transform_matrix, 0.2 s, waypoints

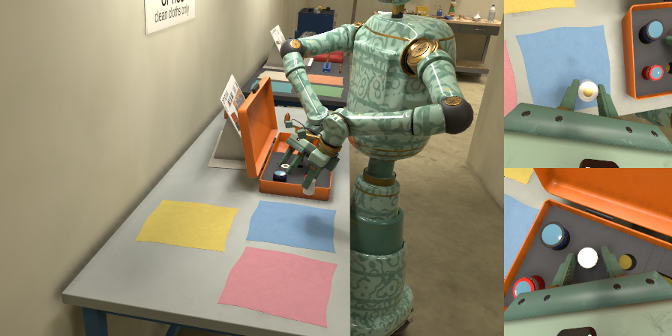R 408 55 52, 56 13 -82, 22 -98 0, 48. L 422 332 126, 24 -24 -94, -69 -73 1, 33. Base. Camera 901 1540 726, -22 -89 -40, -97 22 5
right matrix: 0.802 0.218 0.557 0.408 0.178 -0.976 0.126 0.055 0.571 -0.002 -0.821 0.052; gripper: 0.048
left matrix: 0.683 -0.688 0.244 0.422 -0.645 -0.725 -0.242 0.332 0.343 0.008 -0.939 0.126; gripper: 0.033
base: 0.000 0.000 0.000

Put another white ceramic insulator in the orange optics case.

right matrix: 0.810 0.209 0.548 0.408 0.169 -0.978 0.122 0.054 0.561 -0.006 -0.828 0.061; gripper: 0.049
left matrix: 0.683 -0.689 0.244 0.422 -0.645 -0.725 -0.242 0.332 0.343 0.008 -0.939 0.126; gripper: 0.000
